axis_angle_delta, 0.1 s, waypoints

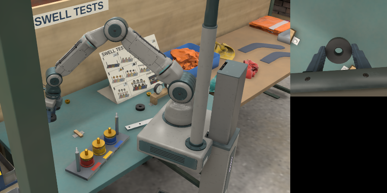R 617 250 953, 17 6 -98, 34 -94 0, 50. Base. Camera -439 1326 1967, 39 -76 -53, -88 -47 2

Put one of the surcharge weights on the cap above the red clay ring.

position: -6.0 2.2 1.6; rotation: -0.14 0.47 0.87 1.0; gripper: 4.0
base: 0.0 0.0 0.0
